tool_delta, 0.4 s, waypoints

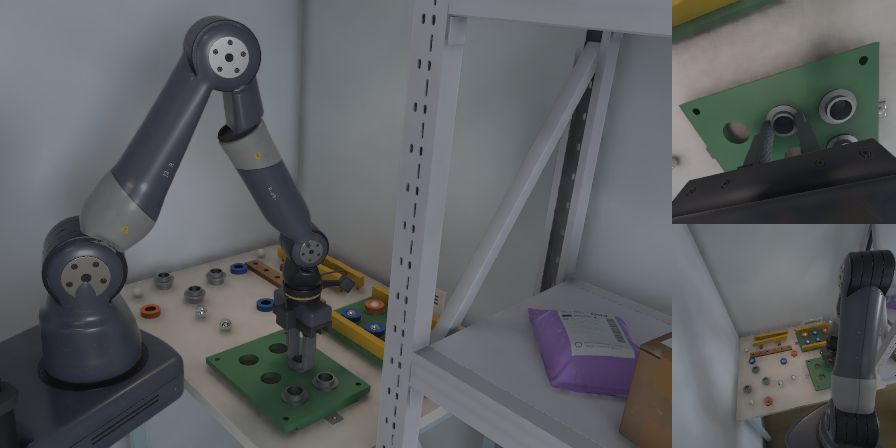R -33 644 998, 0 100 0, 65 0 -76, 31. Base. Camera 1481, 2 36 93, 100 -5 0

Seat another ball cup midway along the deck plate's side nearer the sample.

R500500501500500500515 B500500500
